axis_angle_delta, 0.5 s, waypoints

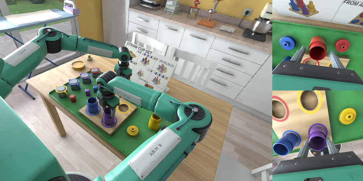R 471 31 114, 0 0 -100, -3 -100 0, 53. L 719 148 100, 0 -1 -100, -2 -100 1, 76. Base. Camera 131 -329 721, 63 39 -67, 60 -80 10

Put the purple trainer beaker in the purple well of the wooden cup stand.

right position: -0.1 -0.1 -1.0; rotation: -0.43 -0.89 0.15 0.2; gripper: 3.8
left position: 0.0 0.0 -0.1; rotation: 0.78 -0.63 0.03 0.1
base: 0.0 0.0 0.0
